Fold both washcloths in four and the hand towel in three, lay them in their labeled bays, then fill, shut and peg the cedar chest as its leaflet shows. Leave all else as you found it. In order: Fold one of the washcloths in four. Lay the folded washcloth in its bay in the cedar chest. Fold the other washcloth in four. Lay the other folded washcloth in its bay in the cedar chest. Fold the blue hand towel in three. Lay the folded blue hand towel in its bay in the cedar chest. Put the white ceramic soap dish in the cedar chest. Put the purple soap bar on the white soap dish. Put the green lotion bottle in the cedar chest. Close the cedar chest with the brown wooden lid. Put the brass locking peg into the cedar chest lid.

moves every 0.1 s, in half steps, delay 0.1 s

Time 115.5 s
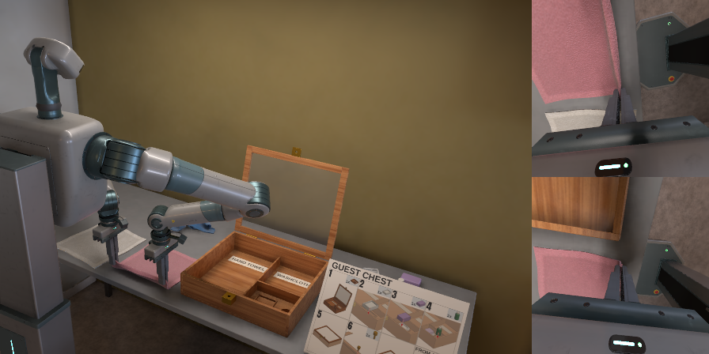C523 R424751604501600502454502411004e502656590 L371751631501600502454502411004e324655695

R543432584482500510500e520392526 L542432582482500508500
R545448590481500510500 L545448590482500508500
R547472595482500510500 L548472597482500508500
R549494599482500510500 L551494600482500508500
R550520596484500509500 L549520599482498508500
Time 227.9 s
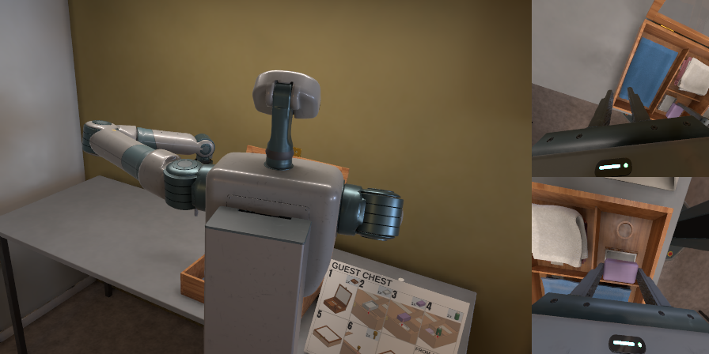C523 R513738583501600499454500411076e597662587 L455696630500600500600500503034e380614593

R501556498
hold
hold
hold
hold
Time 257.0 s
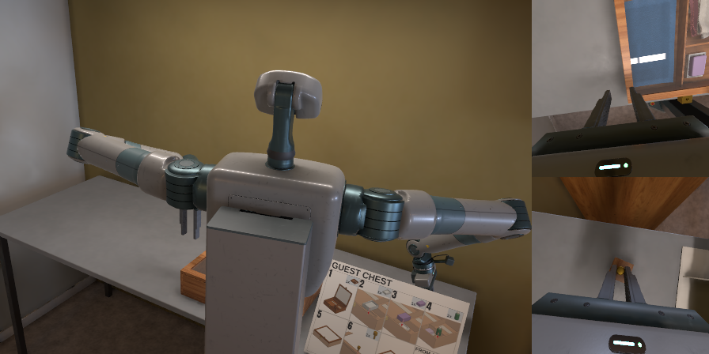C523 R662752575530594484453500412018e674633530 L445711618500600500589500453044e372618583

hold
R500472498500500500492
R498444499
R486416503500504500500e510458489
R466406504500508500500
R435408513500518500500
R406418520500526500500
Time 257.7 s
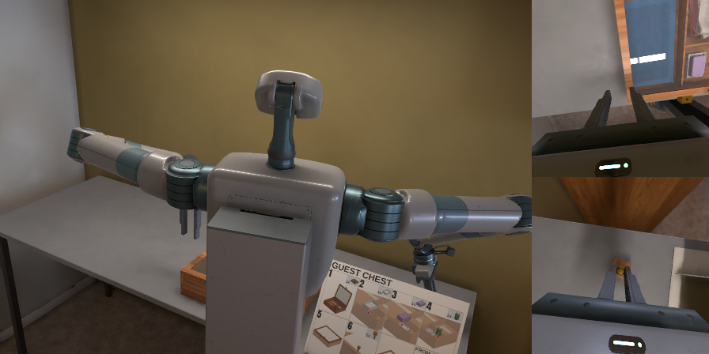C523 R660742575530594484452500412018e676628528 L446711618500600500589500453044e372618583

R385426525500532500500
R376432525498536499500e466482582
R373436526498536500500
R370440524498536500500
R367446519500536500500
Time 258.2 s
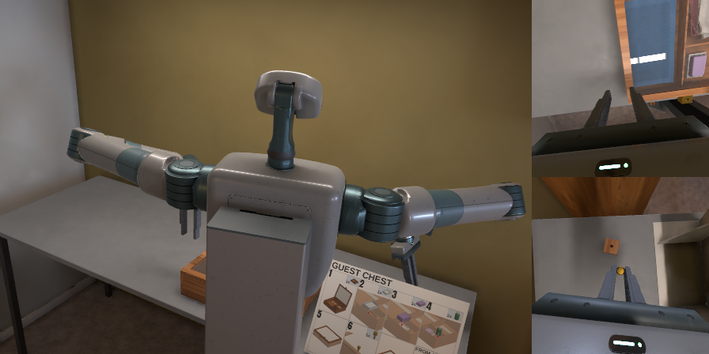C523 R638727581526594478434500425018e671623540 L445711618500600500589500454044e372618583

R364452516500536500500
R361462510500536500500e444496585
R358470507500536500500
R357480503500536500500
R356486499500536502500
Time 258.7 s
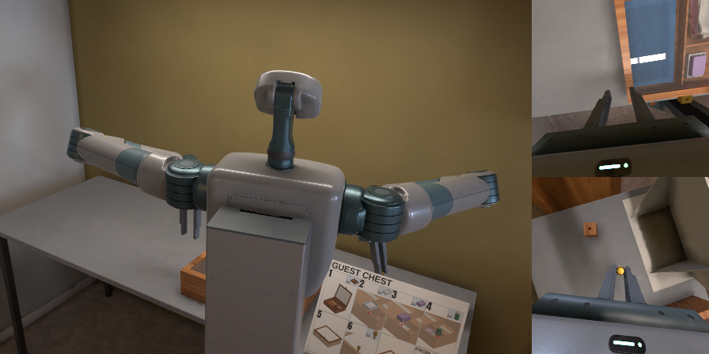C523 R610718584520594472417501444018e661622557 L445711618500600500589500453044e372618583

R355492495500536502500
R355496493500536502500e425520573
R354498489500536502500
R354498491500536502500
R354498491500536500500
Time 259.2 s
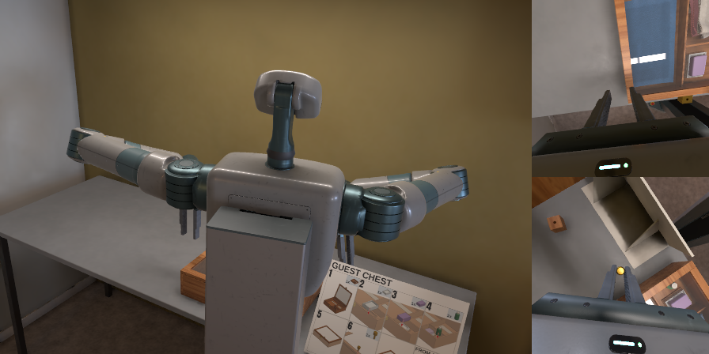C523 R580716584512594468406501466018e646626572 L445711618500600500589500454044e372618583

R354500491500536500500
R354500491500536502500
R356500491500536502500e404520554
R355498487500536502500e406522547
R355500485500536502500e401522544
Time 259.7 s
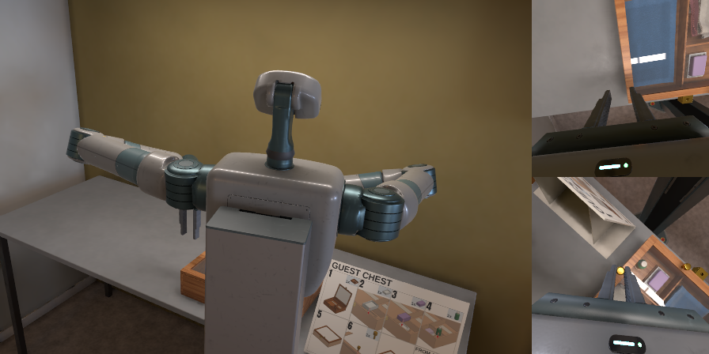C523 R550716583504594466400501491018e627631585 L445711618500600500589500454044e372618583

R355500479500536502500
R356500474500536502500
R357502470500536502500
R358502464500536502500
R359502461502536500500
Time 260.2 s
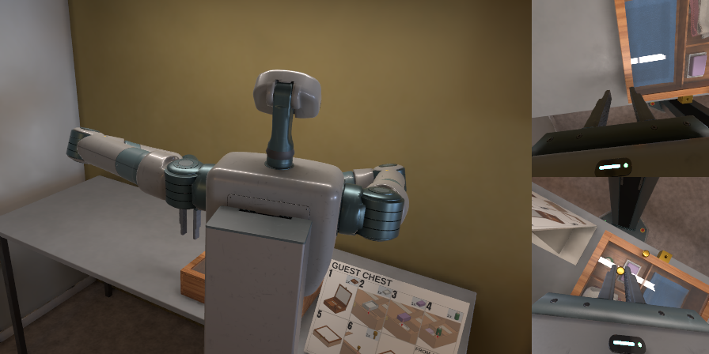C523 R521717579495594466401500516018e607636593 L445711618500600500589500454044e372617583

R362504456500536500500
R366508456500536502500
R375516460500534502500
R404534467500526502500
R439548477
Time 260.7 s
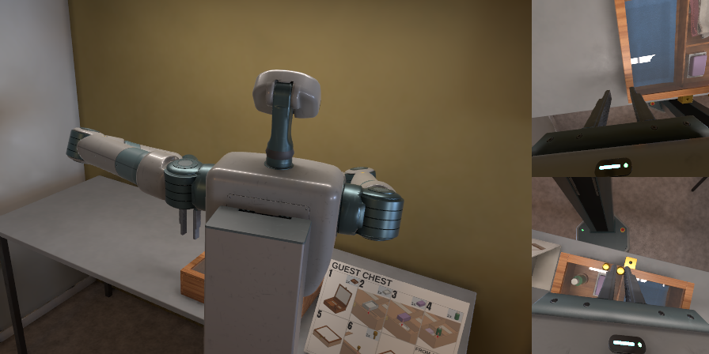C523 R492719571487594468408501540018e585642596 L445711618500600500589500454044e372617584

R471542488
hold
hold
hold
hold
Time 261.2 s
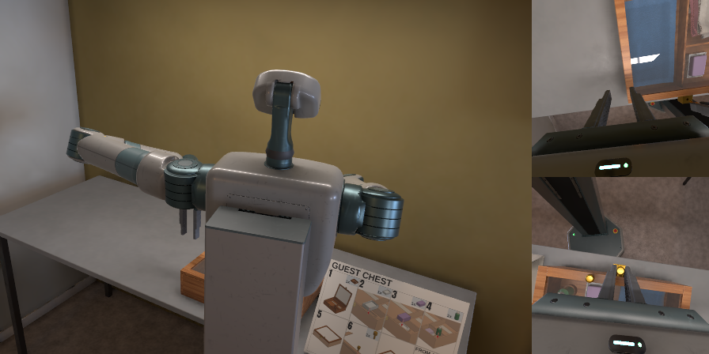C523 R484725569484594469411500546018e578647595 L445711618500600500589500453044e372617584

hold
hold
R503498497
hold
hold
R503498497
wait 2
R504506499
